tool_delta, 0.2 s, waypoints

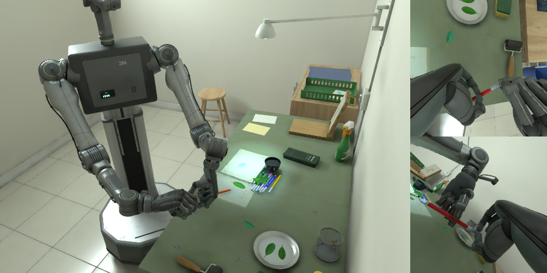R -81 845 813, 72 69 -11, 70 -70 15, 0, tips 21 43 128, 23 64 130, 8 52 83, -12 49 74, -25 48 67. L -96 863 883, -80 52 -29, -58 -80 17, 0, tips 22 -45 128, 22 -65 130, 8 -53 75, -12 -51 66, -26 -50 60. Camera 1738, -3 53 85, 100 5 0

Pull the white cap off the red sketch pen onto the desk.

R494500500t501509495i502491494m500500499r500500499l501500500 L500500500500500500501t503476484i505522484m500500501r501501500l501500500
